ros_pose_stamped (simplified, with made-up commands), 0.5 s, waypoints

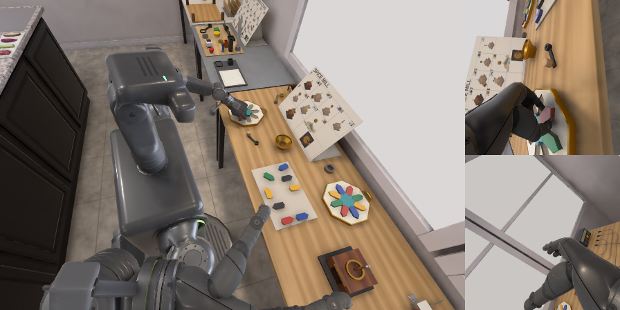R 141 -295 1437, 97 26 3, 26 -97 -2, 96, tips 15 -12 123, 21 106 124, 4 106 125, -13 107 122, -28 104 102. L 465 457 851, 39 29 -87, -58 81 0, 12, tips 15 -28 124, 15 -65 125, 7 -45 62, -10 -42 56, -22 -41 51. Base. Camera 41 -303 1695, 27 51 -82, 92 -38 6
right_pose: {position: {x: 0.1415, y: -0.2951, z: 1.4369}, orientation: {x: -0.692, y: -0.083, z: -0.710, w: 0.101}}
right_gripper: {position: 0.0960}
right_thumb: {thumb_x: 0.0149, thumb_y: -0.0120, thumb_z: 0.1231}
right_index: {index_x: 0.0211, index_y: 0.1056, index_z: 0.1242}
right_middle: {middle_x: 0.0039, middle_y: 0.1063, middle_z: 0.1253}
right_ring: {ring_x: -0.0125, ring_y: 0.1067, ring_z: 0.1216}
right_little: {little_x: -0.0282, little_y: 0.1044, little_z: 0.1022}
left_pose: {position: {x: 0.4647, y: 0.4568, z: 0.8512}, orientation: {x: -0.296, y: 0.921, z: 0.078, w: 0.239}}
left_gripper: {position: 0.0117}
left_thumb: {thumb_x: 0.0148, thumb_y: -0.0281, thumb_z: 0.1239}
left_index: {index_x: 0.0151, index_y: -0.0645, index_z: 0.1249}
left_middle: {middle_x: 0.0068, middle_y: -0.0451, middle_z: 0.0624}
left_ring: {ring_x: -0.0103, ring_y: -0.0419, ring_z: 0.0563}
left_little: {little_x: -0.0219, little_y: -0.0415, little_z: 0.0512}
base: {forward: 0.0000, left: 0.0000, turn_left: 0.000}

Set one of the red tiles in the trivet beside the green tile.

right_pose: {position: {x: 0.1416, y: -0.2951, z: 1.4368}, orientation: {x: -0.692, y: -0.083, z: -0.710, w: 0.101}}
left_pose: {position: {x: 0.4647, y: 0.4573, z: 0.8518}, orientation: {x: -0.296, y: 0.921, z: 0.078, w: 0.239}}
left_gripper: {position: 0.0135}
left_thumb: {thumb_x: 0.0148, thumb_y: -0.0270, thumb_z: 0.1240}
left_index: {index_x: 0.0152, index_y: -0.0656, index_z: 0.1249}
left_middle: {middle_x: 0.0068, middle_y: -0.0451, middle_z: 0.0623}
left_ring: {ring_x: -0.0103, ring_y: -0.0411, ring_z: 0.0562}
left_little: {little_x: -0.0212, little_y: -0.0406, little_z: 0.0517}
base: {forward: 0.0001, left: 0.0001, turn_left: 0.000}
